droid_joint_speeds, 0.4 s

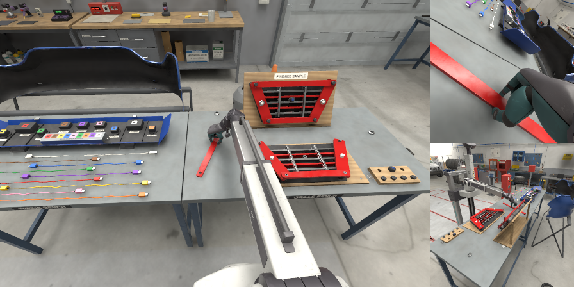R joints -2 81 251 36 -68 -76, 798 132 2, 0 -1 -100, 37 93 -1, 11, tips 15 23 122, 16 65 123, 7 34 82, -8 30 74, -17 31 65. Torso joints 695. Base. Head -3 47. Camera 34 167 803, 68 -4 -73, -5 -100 0

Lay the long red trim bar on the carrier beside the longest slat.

[0.00, 0.15, -0.016, -0.04, -0.11, 0.10, 1.00, 0.000, 0.000, 0.000, 0.000, 0.000, 0.000, 0.000, -0.003, -0.012, 0.001, -0.003, -0.011, -0.002, -0.002, -0.013, 0.000, 0.000, 0.000, 0.000, 0.00, 0.00]
